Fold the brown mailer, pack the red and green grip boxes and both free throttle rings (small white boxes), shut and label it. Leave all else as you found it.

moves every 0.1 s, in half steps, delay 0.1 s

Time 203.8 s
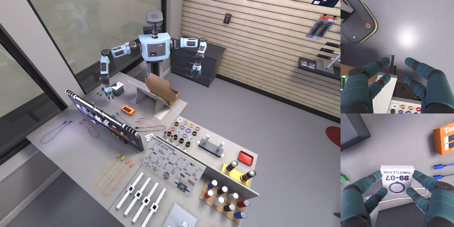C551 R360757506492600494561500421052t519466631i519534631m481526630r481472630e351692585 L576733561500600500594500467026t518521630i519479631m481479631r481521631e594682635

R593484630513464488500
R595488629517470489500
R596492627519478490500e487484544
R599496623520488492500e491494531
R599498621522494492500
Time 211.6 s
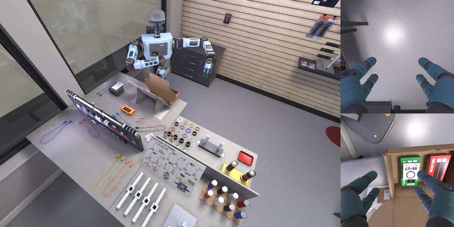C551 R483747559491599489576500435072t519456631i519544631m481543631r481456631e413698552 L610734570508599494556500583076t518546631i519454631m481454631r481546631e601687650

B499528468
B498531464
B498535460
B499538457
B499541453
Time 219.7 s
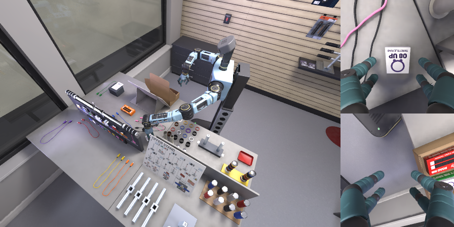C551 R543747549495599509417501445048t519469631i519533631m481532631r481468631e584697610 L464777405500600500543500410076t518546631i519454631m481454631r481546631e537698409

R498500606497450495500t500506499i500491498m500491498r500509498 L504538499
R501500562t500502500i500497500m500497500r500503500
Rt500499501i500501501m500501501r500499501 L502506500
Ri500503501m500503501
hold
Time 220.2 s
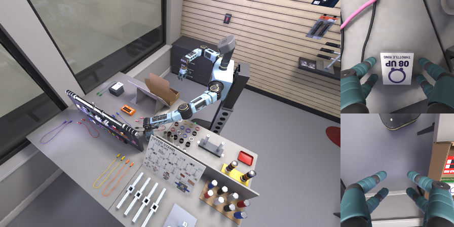C551 R543748568496600504438501422037t519473631i519526630m481526631r481474630e598696620 L464785405500600500543500410076t518546631i519454631m481454631r481546631e535702413

R502500500500500500500
Rm500501500r500499500
hold
R502498509500496500500 Lt500494500i500505500m500506500r500494500
R500500549497478497500 Lt500488500i500511500m500512500r500488500
R496500593495456495500 Lt500488500i500511500m500512500r500488500
R495502618493446492500 Lt500488500i500511500m500512500r500488500
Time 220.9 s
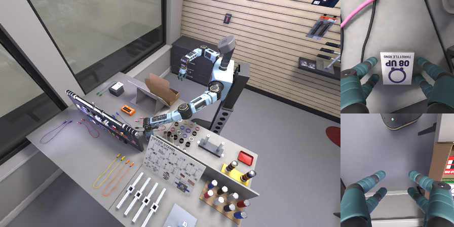C551 R542748570497600504441501420041t519471631i519529631m481529631r481471631e600696621 L464785405500600500543500410068t518541631i519457631m481458631r481542631e535702413

R496502616493446494500 Lt500488500i500512500m500512500r500488500
R499502582495462495500 Lt500499500i500503500m500503500r500498500
L504498501t500496499i500510499m500510499r500492499
Lt500491498i500517497m500517497r500486497
R501498504502498500500 Lt500489497i500518496m500518496r500483496
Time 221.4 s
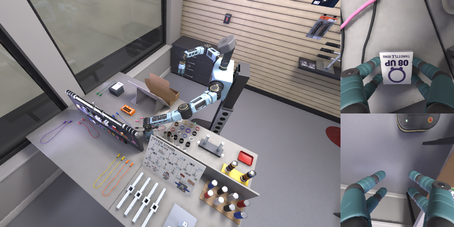C551 R541748589500600499467499405041t519471631i519529631m481529631r481471631e609695625 L464785405500600500543500410054t518534631i519463632m481465631r481535631e535702413

R502498500 Lt500489498
L504492501i500517497
L504472501
L503442503
L505408505
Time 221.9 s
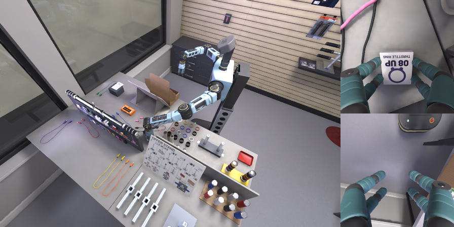C551 R541748589500600500468500405041t519471631i519529631m481529631r481471631e609695625 L464784405500600500543500410052t518533631i519465631m481466631r481534631e536702412

L506380511
L511362517
L517358524500504500500e527444461
L539368539500514500500e539450453
L560386556500524500500e549460451
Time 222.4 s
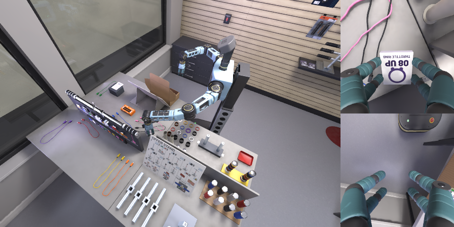C551 R541748589500600500468500405041t519471631i519529631m481529631r481471631e609695625 L465761407499600500543500410052t518533631i519465631m481466631r481534631e541692403

L587418572500534500500
L603448583500542498500
L616470590500548498500
L619482593500550498500
L621486595500552498500
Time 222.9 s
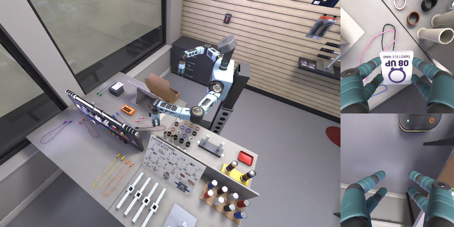C551 R541748589500600500468500405041t519471631i519529631m481529631r481471631e609694625 L480745421499600499522500402052t518533631i519465631m481466631r481534631e552687392

L623488596501552496500
L623490594501552496500
L619490593501550496500
L611492585501546496500
L595492571501540496500
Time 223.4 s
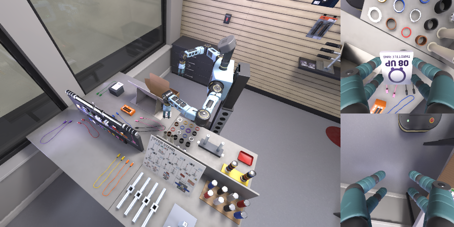C551 R541748589500600500468500405041t519471631i519529631m481529631r481471631e609694625 L504743440498600499486499401052t518533631i519465631m481466631r481534631e560687387

L565494549500528498500
hold
hold
hold
L504500501502500498500
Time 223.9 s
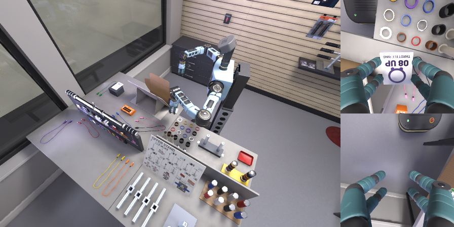C551 R541748589500600500468500405041t519471631i519529631m481529631r481471631e609694625 L516742449499600499469499405052t518533631i519465631m481466631r481534631e561687387

hold
hold
B500498502
B501494507
B502487515
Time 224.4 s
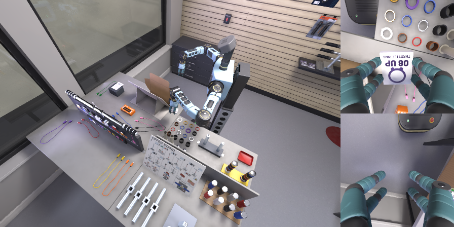C551 R541748589500600500468500405041t519471631i519529631m481529631r481471631e609694625 L516742449500600500469500405052t518533631i519465631m481466631r481534631e561687387

B503480524
B504473532
B505466539
B506460547
B508455554
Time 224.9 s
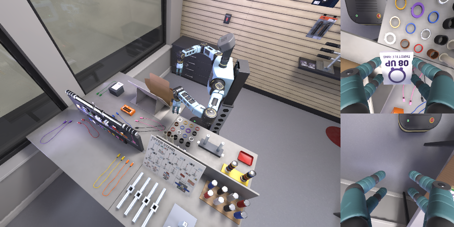C551 R535748592500600500478500402041t519471631i519529631m481529631r481471631e599694635 L523742450500600500478500402052t518533631i519465631m481466631r481534631e574687393

B509450560
B510445565
B511441570
B512437574
B513435577
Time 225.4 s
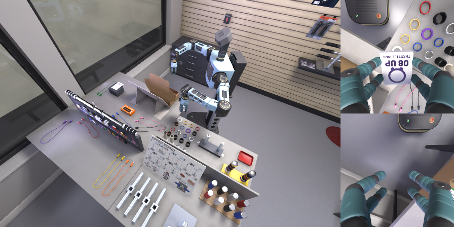C551 R518748596500600500501500400041t519471631i519529631m481529631r481471631e571695652 L540742456499600500501500400052t518533631i519465631m481466631r481534631e602687411

B513433580
L500500502 B514431582
B514430584
B514430584
B514430583
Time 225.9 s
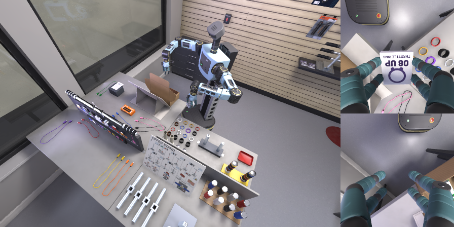C551 R496748596500600500531500405041t519471631i519529631m481529631r481471631e529695665 L558742468499600500531500405052t518533631i519465631m481466631r481534631e631687445

B514431581
B513433579
B513436576
B512439573
B511443568
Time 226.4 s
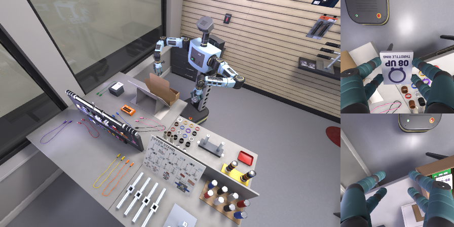C551 R474748590501600500558500418041t519471631i519529631m481529631r481471631e485695665 L571742486500600500558500418052t518533631i519465631m481466631r481534631e648687485

B509448562
B508453556
B507458550
B506463544
B505469536
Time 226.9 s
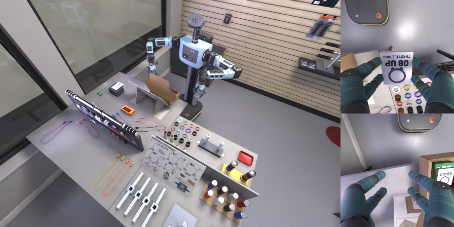C551 R459748580501600500575500433041t519471631i519529631m481529631r481471631e454695656 L578742501500600499575500434052t518533631i519465631m481466631r481534631e653687518

B504476528
B502483520
B501490512
hold
hold
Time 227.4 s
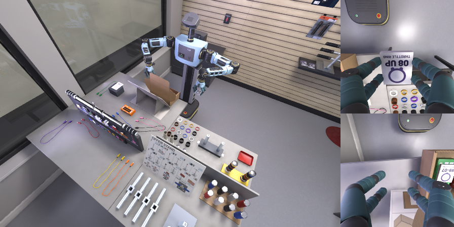C551 R454748575501600500581500441041t519471631i519529631m481529631r481471631e441694650 L579742508500600499581500441052t518533631i519465631m481466631r481534631e653687532

hold
hold
hold
hold
R500492502e500494498 L500492502e498494498
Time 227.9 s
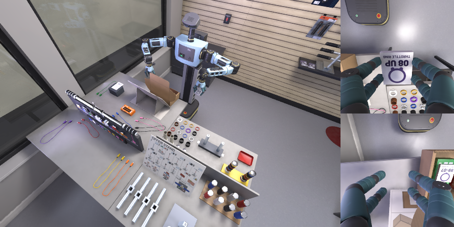C551 R454748575500600500581500441041t519471631i519529631m481529631r481471631e441694650 L580742508500600500581500441052t518533631i519465631m481466631r481534631e653687532

R502478502e500480498 L502478502e498478498
R502460502e500462498 L502460502e498462498
R502450502e500450498 L502450502e498450500
R502450502e500450498 L502450502e498450498
R500464502e500462498 L502462502e498462498
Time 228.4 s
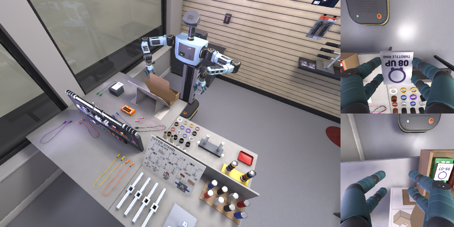C551 R454743575500600500581500441041t519471631i519529631m481529631r481471631e441690650 L580737508500600500581500441052t518533631i519465631m481466631r481534631e653683532

hold
L500492502
hold
hold
hold
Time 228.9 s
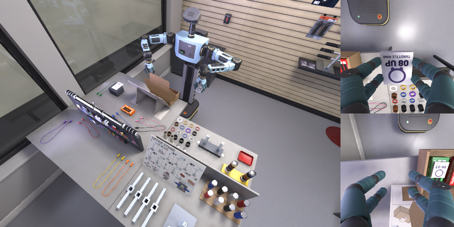C551 R454739575500600500581500441041t519471631i519529631m481529631r481471631e441685650 L580733508500600500581500441052t518533631i519465631m481466631r481534631e653678532

R502498502 L466508507
L430520514
L391532520e409500427
L370540523500502500500e386502422
L360542525e370504427
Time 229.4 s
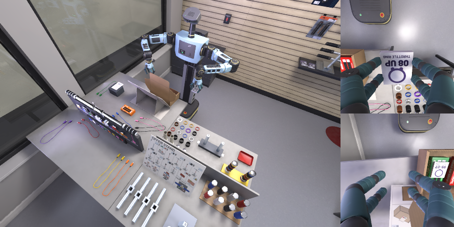C551 R454739575500600500581500441041t519471631i519529631m481529631r481471631e441685650 L569736510500600500581500441052t518533631i519465631m481466631r481534631e646678526

L357542529e362506438
L356542531
L356544531
L356546533500502502500
L355548537
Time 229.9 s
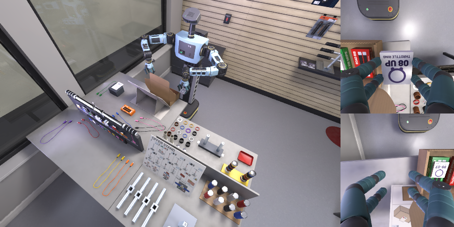C551 R454739575500600500581500441041t519471631i519529631m481529631r481471631e441685650 L540745515501600500580499440052t518533631i519465631m481466631r481534631e618680513

L358548541
L362548544
L376546543e369528527
L394540539e389520532
L429526526e425512525
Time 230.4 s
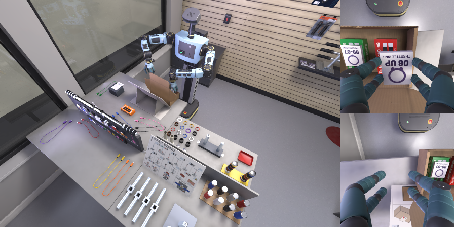C551 R454739575500600500581500441041t519471631i519529631m481529631r481471631e441685651 L512755523501600500580499440052t518533631i519465631m481466631r481534631e589686514

L464514515e462508514
hold
hold
hold
L502498500
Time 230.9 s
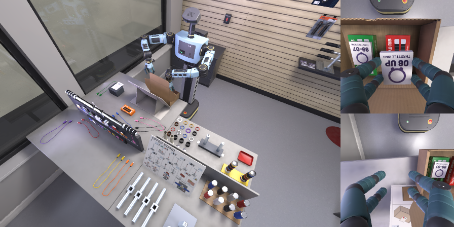C551 R454739575500600500581500441041t519471631i519529631m481529631r481471631e441685651 L505758525500600500580500440052t518533631i519465631m481466631r481534631e580687517

hold
hold
L505498497
hold
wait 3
L498530498
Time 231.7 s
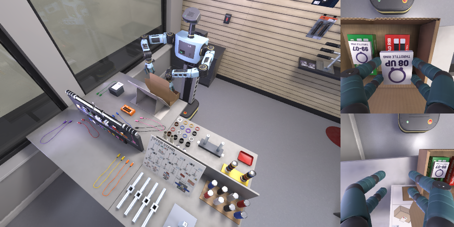C551 R454739575500600500581500441041t519471631i519529631m481529631r481471631e441685651 L505757525500600500580500440052t518533631i519465631m481466631r481534631e580687517

L497558495
L497580495
L497580497
L498570498
L500556500
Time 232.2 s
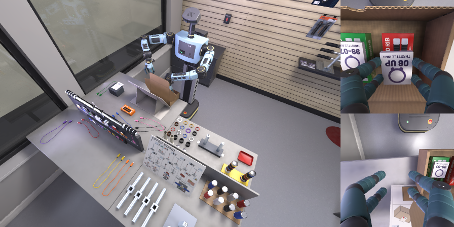C551 R454739575500600500581500441041t519471631i519529631m481529631r481471631e441685651 L504770524501600500580500440052t518533631i519465631m481466631r481534631e578693519

L502534500
hold
L504506501
hold
hold
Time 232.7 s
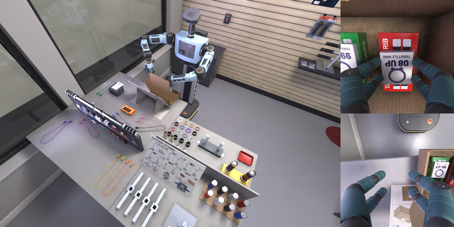C551 R454739575500600500581500441041t519471631i519529631m481529631r481471631e441685651 L504775524500600500580500440052t518533631i519465631m481466631r481534631e577696521

hold
R501490496492484500500 L502498500500498500500t500495500i500508499m500509499r500492499
R500484492486468499500 Lt500499500i500499500m500499500r500499500
R498478489480456500500 Lt500502500i500498500m500498500r500502500
R497476487478450499500 L504494501t500504500i500496500m500496500r500504500
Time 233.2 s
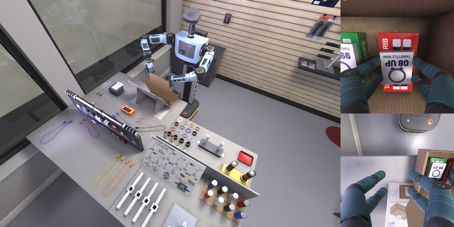C551 R454737574501600496586497449041t519471631i519529631m481529631r481471631e441685652 L504776524500600500580500440054t518534631i519463631m481464631r481535631e577696521

R497474487476450499500 L504476501t500509500i500493500m500493500r500509500
R497474487476448499500 L503450503500500502500t500509500i500493500m500492500
R497474487473448500500 L509414508t500505500i500496500m500495500r500505500e516456483
R497476487475450501500 L514384513499506504500i500499500e527442477
R495476487475450501500 L518366510495524513500e549436472
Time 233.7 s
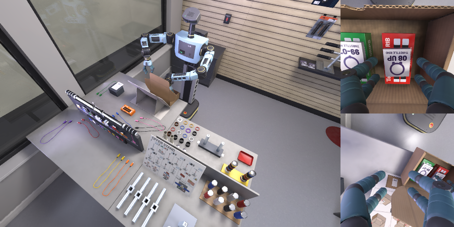C551 R453733571506598480598491484041t519471631i519529631m481529631r481471631e441684657 L505767524499600500580500440070t518543631i519457631m481457631r481543631e579693519

R495476487476450499500 L521360507491546525500e570438470
R495474485476448499500 L521366496489564534500e588446472
R497474485476448499500 L522374490485576540500e599452476
R497476485476448499500 L523380489485584544500
R495476485476450499500 L521384488482586545500
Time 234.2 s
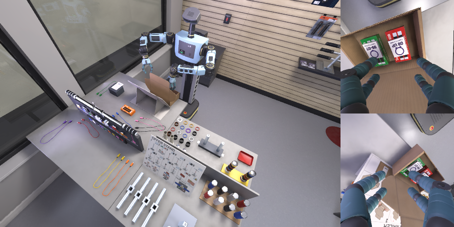C551 R452728568516593468597490521041t519471631i519529631m481529631r481471631e442683661 L508740524479598497553509416070t518543631i519457631m481457631r481543631e593681513

R494476482474450498500 L519384486482586547500
R494478480476450499500e499496496 L519386486482586547500
R492480478475448501500e498502481 L520386484482586547500
R489482473475448501500e496502471 L520386484482586547500
R484486462478448499500 L518388481484586548500
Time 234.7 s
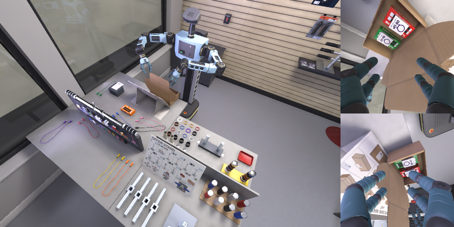C551 R450723564530587461584496555041t519471631i519529631m481529631r481471631e442684661 L511717522449586507493504400070t518543631i519457631m481457631r481543631e613677513

R477492452482452500500 L511390478486584546500
R472502441488458499500 L487406456494574538500
R469512434492468500500 L459430434502560527500
R472516439496478501500 L437462423512538513500e393500485
R477514452498486502500 L430486428514520501500e385496492
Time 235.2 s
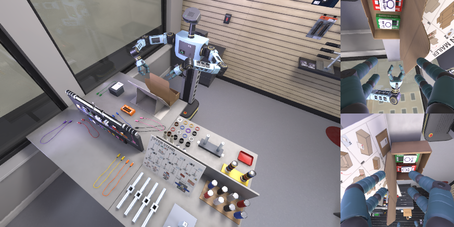C551 R445723553542583463563502577041t519471631i519529631m481529631r481471631e441686649 L509698514439572533445491417070t518543631i519457631m481457631r481543631e616679513

R487508473 L449500452511508496500e413494496
L472502478
L493500494502498498500
hold
hold
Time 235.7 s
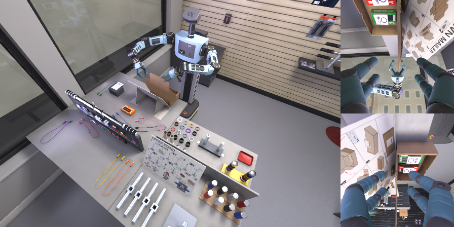C551 R443725548544583465560503580041t519471631i519529631m481529631r481471631e442687640 L500697506442570541440497420070t518543631i519457631m481457631r481543631e601678512

hold
hold
hold
R502498500 L502500502
hold
L502502502
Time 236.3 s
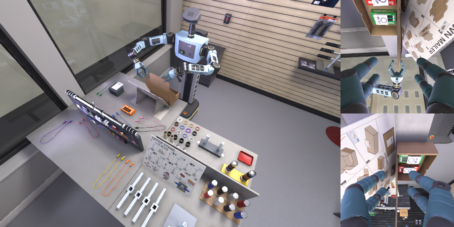C551 R443725548543583465560503580041t519471631i519529631m481529631r481471631e442687640 L500697506442570541441497420070t518543631i519457631m481457631r481543631e601678512

hold
L502500502
hold
hold
R507508497t500506500i500495500m500495500r500506500 L499502504t500495500i500505500m500505500r500495500
R510520492502498498500 L495506505
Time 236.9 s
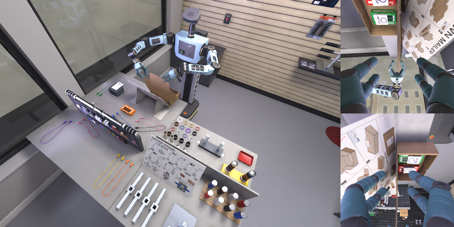C551 R443725548543583465560503580041t519471631i519528631m481529631r481471631e442687640 L500698506442570541441497420070t518543631i519457631m481457631r481543631e601678512

R515530487t500506500i500495500m500495500 L488512508t500495500m500505500r500495500
R517536485t500506500i500495500m500495500r500506500 L484516509t500495500i500505500m500505500r500495500
R519538486t500506500i500495500m500495500r500506500 L481518512t500495500i500505500m500505500r500495500
R521536486t500506500i500495500m500495500r500506500 L481520514500500498500t500495500i500505500m500505500r500495500
R521534486t500506500i500495500m500495500r500506500 L483520515t500495500i500505500m500505500r500495500
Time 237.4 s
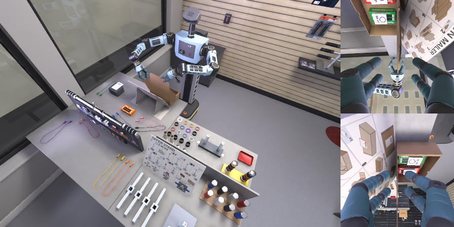C551 R445731545544583466559501581024t519481632i519521631m481521631r481480631e443689637 L497700507442570541441497420055t518535631i519464631m481464631r481536631e599679512

R521534488t500506500i500495500m500495500r500506500 L485518513t500495500i500505500m500505500r500495500
R521532488t500506500i500495500m500495500r500506500 L485516511t500495500i500505500m500505500r500495500
R517526489t500506500i500495500m500495500r500506500 L487516512t500495500i500505500m500505500r500495500
R511518494t500506500i500495500m500495500r500506500 L487516512t500495500i500505500m500505500r500495500
Rt500506500i500495500m500495500r500506500 L489516512t500495500i500505500m500505500r500495500
